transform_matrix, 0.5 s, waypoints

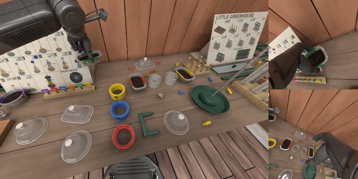R 460 -162 384, 0 1 -100, 100 0 0, 87, tips 15 -4 124, 23 98 126, 6 98 125, -10 40 66, -22 39 60. L 597 193 150, -2 0 -100, -87 -49 1, 64, tips 15 -7 124, 24 -88 126, 7 -84 126, -10 -43 56, -22 -42 51. Base. Camera 177 -11 394, 63 -3 -78, -4 -100 0
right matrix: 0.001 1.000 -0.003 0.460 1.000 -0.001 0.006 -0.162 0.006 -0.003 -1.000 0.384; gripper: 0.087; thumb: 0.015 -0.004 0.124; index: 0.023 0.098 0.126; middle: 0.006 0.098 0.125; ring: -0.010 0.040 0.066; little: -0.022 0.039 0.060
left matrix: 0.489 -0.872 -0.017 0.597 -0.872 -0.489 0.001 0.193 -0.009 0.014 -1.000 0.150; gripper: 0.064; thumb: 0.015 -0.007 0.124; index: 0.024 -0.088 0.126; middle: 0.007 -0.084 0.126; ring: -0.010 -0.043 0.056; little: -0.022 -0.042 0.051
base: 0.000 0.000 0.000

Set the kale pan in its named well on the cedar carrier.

right matrix: 0.001 1.000 -0.003 0.459 1.000 -0.001 0.001 -0.158 0.001 -0.003 -1.000 0.384; little: -0.021 0.039 0.059
left matrix: 0.493 -0.870 -0.016 0.596 -0.870 -0.493 -0.006 0.197 -0.003 0.017 -1.000 0.150; gripper: 0.049; thumb: 0.015 -0.021 0.124; index: 0.023 -0.083 0.125; middle: 0.007 -0.077 0.125; ring: -0.010 -0.042 0.056; little: -0.021 -0.041 0.052
base: -0.034 0.097 0.103
